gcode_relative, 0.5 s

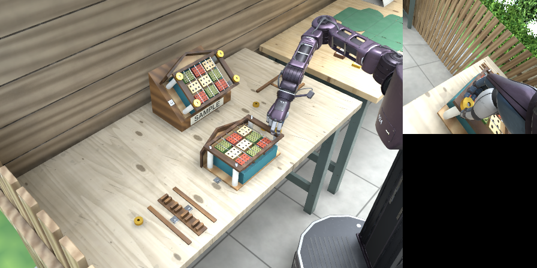R 418 -134 120, 0 1 -100, 55 84 1, 20, tips 9 22 106, 20 53 104, 4 57 104, -8 34 55, -18 33 50. Base. Camera 719 924 1076, -1 -74 -67, -100 2 0

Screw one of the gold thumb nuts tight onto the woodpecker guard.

G91 G1 X-2.4 Y2.3 Z-1.2 A0.1 B0.0 C3.8 S0.0
M100 (thumb) 3.6 -0.5 0.0
